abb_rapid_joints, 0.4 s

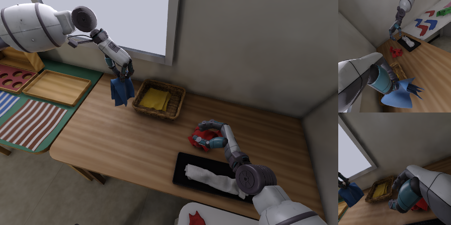R joints 107 77 -96 118 105 -11 42, 676 -218 200, 3 86 -52, 100 -3 0, 37, tips 21 29 153, 30 87 154, 6 86 154. L joints 115 55 -81 97 112 -66 -42, 735 197 245, 0 0 -100, -17 98 0, 0, tips 20 -44 154, 30 -62 155, 6 -61 154. Torso joints 408. Base. Camera 319 -219 777, 54 22 -81, 46 -88 7
T_ROB_R: MoveAbsJ [107.1,77.5,-95.9,117.6,105.1,-11.0,42.2], vmax, fine, tool0;
T_ROB_R: g_MoveTo 37.1;
T_ROB_R: Set_thumb [21.5,29.3,152.8];
T_ROB_R: Set_index [29.9,87.1,154.1];
T_ROB_R: Set_middle [5.5,86.5,154.3];
T_ROB_L: MoveAbsJ [114.9,54.7,-81.5,96.8,111.9,-66.2,-42.4], vmax, fine, tool0;
T_ROB_L: g_MoveTo 0.0;
T_ROB_L: Set_thumb [20.1,-44.4,153.9];
T_ROB_L: Set_index [29.5,-62.1,154.6];
T_ROB_L: Set_middle [5.6,-60.6,153.8];
Set_torso [407.7];
Set_base [0.0,0.0,0.0];

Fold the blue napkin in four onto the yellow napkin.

T_ROB_R: MoveAbsJ [107.0,77.4,-95.9,117.5,105.2,-11.0,42.2], vmax, fine, tool0;
T_ROB_R: g_MoveTo 37.3;
T_ROB_R: Set_thumb [21.6,29.0,152.8];
T_ROB_R: Set_index [29.8,87.2,154.1];
T_ROB_R: Set_middle [5.6,86.5,154.3];
T_ROB_L: MoveAbsJ [115.5,53.6,-82.1,90.3,113.3,-68.0,-46.8], vmax, fine, tool0;
T_ROB_L: Set_thumb [22.6,-63.3,147.9];
T_ROB_L: Set_index [29.0,-52.4,150.7];
T_ROB_L: Set_middle [6.1,-56.6,151.6];
Set_base [0.1,0.0,0.0];
